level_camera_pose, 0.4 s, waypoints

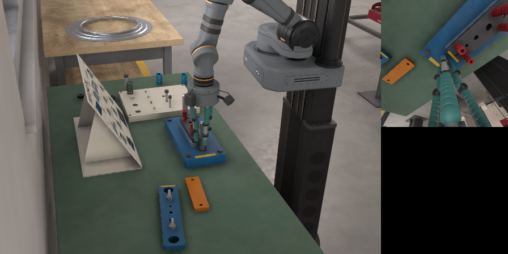R 45 796 1362, 0 100 0, -28 0 96, 25. Base. Camera 879, 0 48 88, 100 -1 0
R511699591500600500472500596025 B500500500

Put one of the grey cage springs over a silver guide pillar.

R511700591500600500472500596019
